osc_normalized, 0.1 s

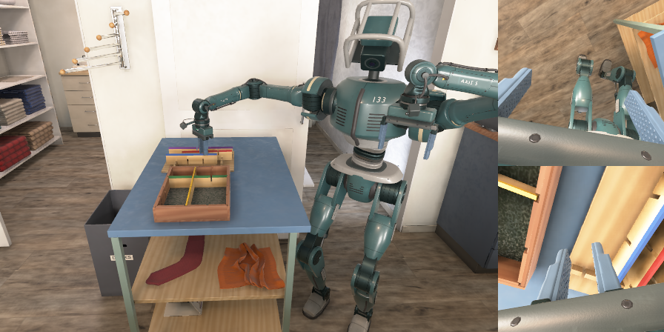R 342 -607 107, 1 1 -100, -26 -96 -1, 26. L 356 216 324, 0 0 -100, 0 -100 0, 110. Base. Camera 1282 389 650, -72 -56 -41, -62 79 1

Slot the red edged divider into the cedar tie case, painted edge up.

[-0.116, -0.076, -0.003, 0.000, -0.001, -0.155, 0.52, 0.000, 0.000, 0.000, 0.000, 0.000, 0.000, -1.00, 0.000, 0.000, 0.000]
